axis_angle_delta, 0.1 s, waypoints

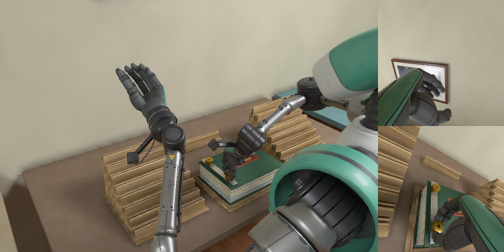R 412 -47 101, -1 1 -100, 80 -60 -2, 19, tips 16 29 124, 25 64 125, 6 63 125, -10 43 56, -22 41 51. L 558 232 470, 64 23 73, -62 71 32, 34, tips 15 -22 125, 21 -71 125, 4 -72 126, -13 -72 121, -28 -74 110. Base. Camera -67 662 738, 60 -64 -48, -72 -69 2

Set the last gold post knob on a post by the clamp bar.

right position: 0.0 -0.2 0.0; rotation: -0.04 0.00 -1.00 34.2; gripper: 0.5; thumb: 0.1 1.7 -0.6; index: -0.2 -0.9 -0.3; middle: 0.0 -0.7 -0.3; ring: 0.0 0.0 0.0; little: 0.1 0.0 0.1
left position: 0.0 0.0 0.0; rotation: 0.27 0.90 0.34 0.3; gripper: 3.4; thumb: 0.0 0.0 -0.1; index: 0.0 0.0 0.0; middle: 0.0 -0.1 0.0; little: 0.0 0.0 0.0
base: 0.0 0.0 0.0
